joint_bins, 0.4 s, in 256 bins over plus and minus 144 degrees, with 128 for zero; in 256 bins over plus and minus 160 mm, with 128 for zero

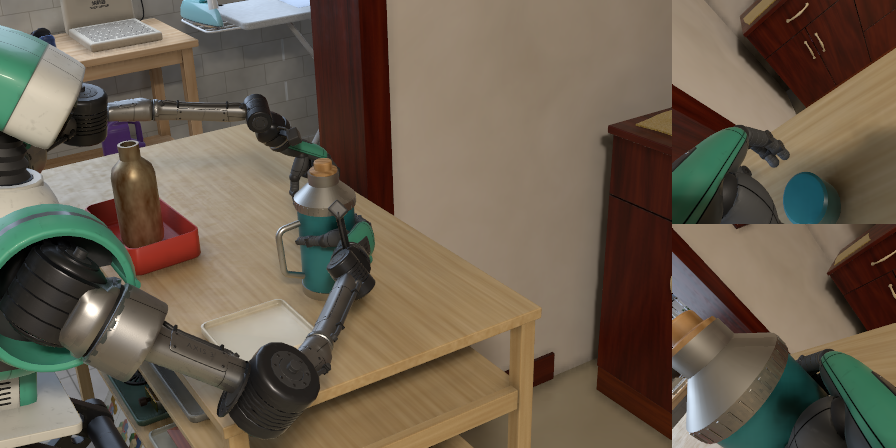R joints 59 22 -60 78 106 -19 26, 601 116 115, -14 97 -21, 99 15 1, 96, tips 16 -10 123, 21 106 124, 4 101 127, -12 101 122, -28 99 105. L joints 103 48 -104 65 81 -46 27, 700 346 82, 0 -1 -100, -100 -6 0, 71, tips 15 -4 124, 24 -90 126, 6 -90 125, -10 -40 66, -22 -40 59. Torso joints 207. Base. Camera -106 -1211 834, 43 79 -42, 86 -50 -6

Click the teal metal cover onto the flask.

128 128 128 128 128 128 128 223 128 128 128 128 128 128 128 128 128 128 128 128 128 128 128 127 128 128 128 127 129 129 190 128 128 128 128 128 128 128 128 128 128 128 128 128 128 128 128 128 128 128
